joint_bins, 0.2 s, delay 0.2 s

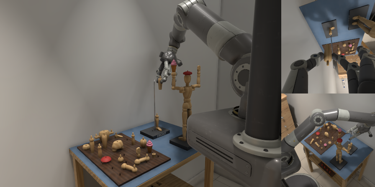R joints -2 50 -34 59 11 112 114, 726 -57 321, -3 43 -90, -100 -2 3, 20, tips 0 -24 175, 30 98 175, 0 19 178, -30 94 176. Torso joints 792. Camera -278 472 454, 91 -36 -19, -37 -93 -3

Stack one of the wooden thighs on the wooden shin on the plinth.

125 133 129 143 142 107 127 9 128 128 128 128 128 128 128 128 128 128 128 128 128
